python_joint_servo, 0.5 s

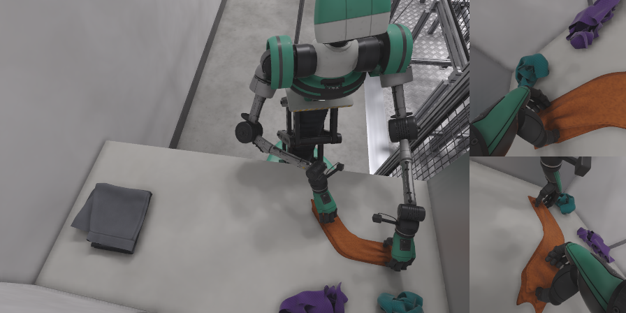R joints 30 27 -47 103 21 -68 30, 488 -48 860, 0 1 -100, 94 35 1, 56, tips 15 12 124, 21 83 126, 4 82 126, -12 83 121, -28 84 109. L joints 51 10 -32 51 23 -56 11, 677 146 860, -1 0 -100, -99 14 1, 50, tips 15 -14 124, 21 -79 125, 4 -79 125, -13 -79 121, -28 -81 109. Torso joints 323. Base. Camera 818 -356 1950, -49 -4 -87, 5 100 -8
right.servo_j([0.521, 0.468, -0.815, 1.798, 0.365, -1.186, 0.518])
right.gripper.move(0.056)
right.move_thumb(0.015, 0.012, 0.124)
right.move_index(0.021, 0.083, 0.126)
right.move_middle(0.004, 0.082, 0.126)
right.move_ring(-0.012, 0.083, 0.121)
right.move_little(-0.028, 0.084, 0.109)
left.servo_j([0.896, 0.175, -0.552, 0.890, 0.398, -0.979, 0.194])
left.gripper.move(0.050)
left.move_thumb(0.015, -0.014, 0.124)
left.move_index(0.021, -0.079, 0.125)
left.move_middle(0.004, -0.079, 0.125)
left.move_ring(-0.013, -0.079, 0.121)
left.move_little(-0.028, -0.081, 0.109)
torso.move(0.323)
base.move(0.000, 0.000, 0.000)

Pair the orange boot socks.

right.servo_j([0.519, 0.479, -0.808, 1.831, 0.371, -1.211, 0.522])
right.move_thumb(0.015, 0.011, 0.124)
right.move_index(0.021, 0.082, 0.125)
right.move_ring(-0.013, 0.083, 0.121)
right.move_little(-0.027, 0.085, 0.110)
left.servo_j([0.899, 0.181, -0.549, 0.914, 0.399, -1.003, 0.197])
left.move_thumb(0.015, -0.014, 0.125)
left.move_little(-0.028, -0.082, 0.109)
